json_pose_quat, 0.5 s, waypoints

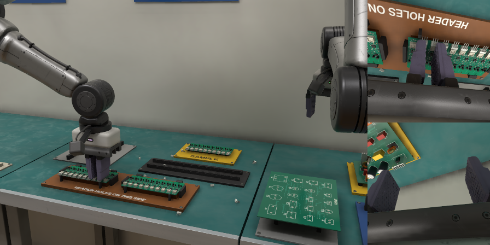R 215 -238 953, 13 -4 -99, 26 97 0, 94. L -48 262 837, 0 0 -100, 2 100 0, 12. Base. Camera -724 -172 1186, 91 31 -28, 32 -95 0
{"right": {"position": [0.215, -0.238, 0.953], "rotation": [0.065, 0.131, 0.989, -0.010], "gripper": 0.094}, "left": {"position": [-0.048, 0.262, 0.837], "rotation": [0.001, -0.008, -1.000, 0.001], "gripper": 0.012}, "base": [0.000, 0.000, 0.000]}

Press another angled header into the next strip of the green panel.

{"right": {"position": [0.215, -0.239, 0.953], "rotation": [0.065, 0.130, 0.989, -0.009]}, "left": {"position": [-0.048, 0.257, 0.844], "rotation": [-0.002, 0.000, -1.000, -0.001]}}
